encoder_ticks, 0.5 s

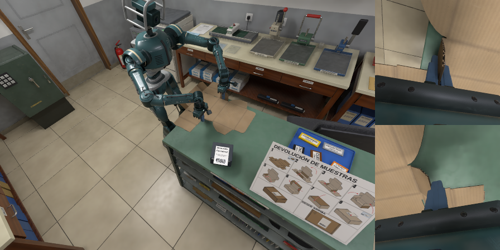R joints 72 32 -77 73 75 -83 39, 570 -185 907, 7 8 -99, 1 -100 -8, 0. L joints 81 21 -99 68 84 -72 49, 567 120 875, 8 -1 -100, 1 -100 1, 2. Torso joints 433. Base. Camera 1018 -816 1786, -44 47 -76, 80 59 -10
2866,2411,1171,2876,2905,1109,2490,0,2969,2292,922,2824,2998,1227,2611,2,433,0,0,2048

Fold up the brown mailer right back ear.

2873,2303,1157,2839,2885,1106,2561,0,2967,2291,922,2822,2998,1230,2610,0,433,0,0,2048
